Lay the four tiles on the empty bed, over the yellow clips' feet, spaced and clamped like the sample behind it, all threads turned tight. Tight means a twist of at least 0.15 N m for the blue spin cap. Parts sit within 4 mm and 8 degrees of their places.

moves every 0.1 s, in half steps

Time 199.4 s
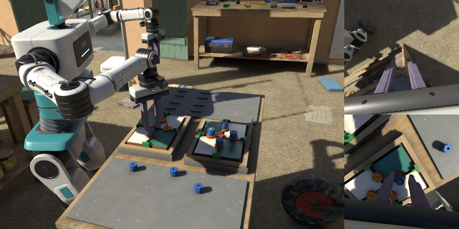C528 R480640488500600501416500445040e436579427 L477633645500600500564500577029e412576682

R530494429500420500500e474492480
R531498428500416500500e474500480
R531500428498416499500e479500485
R531502428498416499500
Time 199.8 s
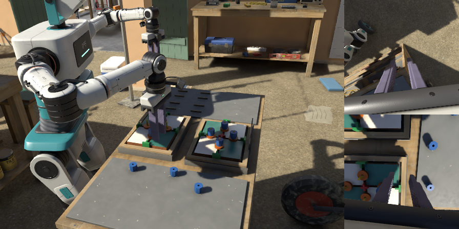C528 R487640472499600501464500407039e430578423 L477633645500600500564500577029e412576682

R531506428498414499500
R529510427501414498500
R530512429501416498500
R529516431498420499500
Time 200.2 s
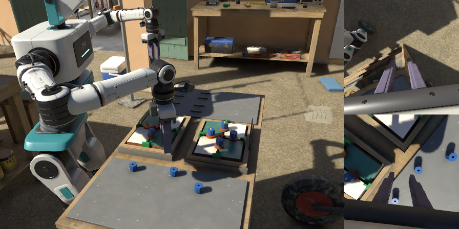C528 R493641456499600501526501404039e427579421 L477633645500600500564500577029e412576682

R524522442498432499500
R519528456498446499500
R512530472498466499500
R504528489500484500500
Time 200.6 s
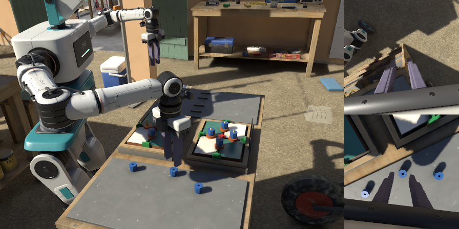C528 R497647446500600500562500422039e427581421 L477633645500600500564500577029e412576682

R501516498
hold
R500500500
R500500500
R500504500
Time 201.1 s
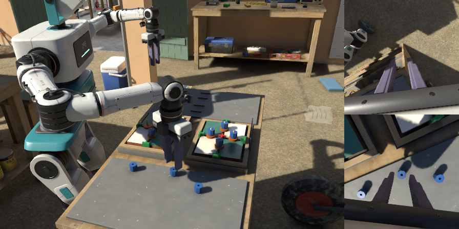C528 R497649446499600500564501423039e427582421 L477633645500600500564500577029e412576682

R500520500499502497500
R500538500499504497500
R500538500500504500500
R500526500
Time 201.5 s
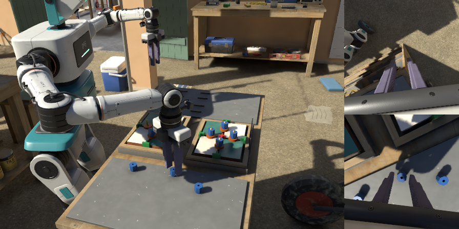C528 R497656446500600500562500422039e427584421 L477633645500600500564500577029e412576682

R500516500
R500510500
hold
R500502500
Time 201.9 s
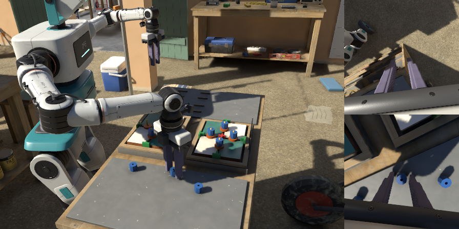C528 R498658446500600500562500422039e427585421 L477633645500600500564500577029e412576682

R500500500500500500461
hold
hold
hold
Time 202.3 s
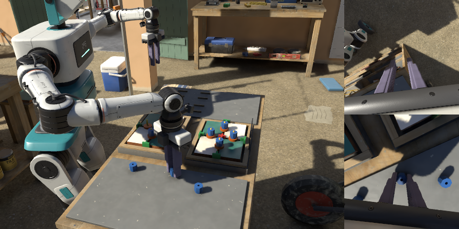C528 R498658446500600500562500422024e427585421 L477633645500600500564500577029e412576682

hold
hold
R500478504500496500500
R499454509500486500500e503476499
R498442524500464500500
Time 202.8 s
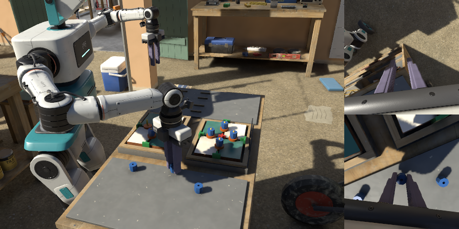C528 R498653447500600500566500425024e427583421 L477633645500600500564500577029e412576682

R496444539500440500500
R495452548500424500500
R495464553500418500500
R495472555500416500500
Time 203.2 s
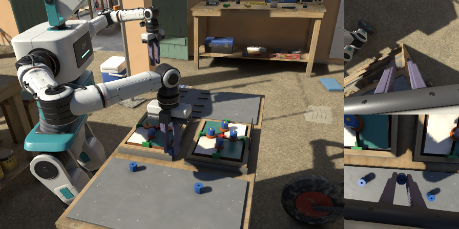C528 R497643457501600500595499468024e429579422 L477633645500600500564500577029e412576682

R495478555499416502500
R494482554499416502500
R495486555502416501500
R495488555502416501500
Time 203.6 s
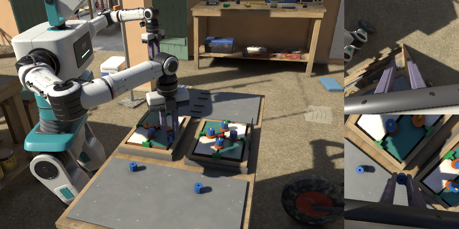C528 R495638469500600500595500532024e434578425 L477633645500600500564500577029e412576682

R495490553500416500500
R494492554500416500500e523488520
R495494555500416500500
R496496554500416500500
